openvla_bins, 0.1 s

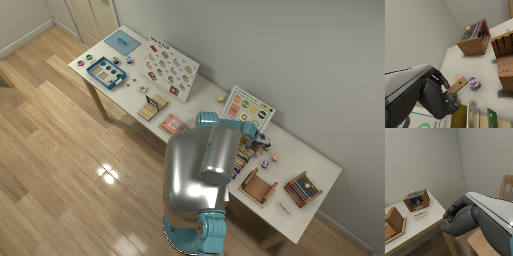R 404 630 1361, -1 -43 90, 100 0 1, 12, tips 15 33 125, 21 60 126, 5 60 125. L 390 111 1648, -1 48 88, -100 0 -1, 7, tips 19 -31 107, 19 -61 107, 7 -44 64. Base. Camera 2438, 1 -49 -87

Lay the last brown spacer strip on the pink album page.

128 128 128 128 128 128 32 128 128 128 128 128 128 128 128 128 128 128 128 128 128 128 9 128 128 128 128 128 128 128 128 128 118 146 138
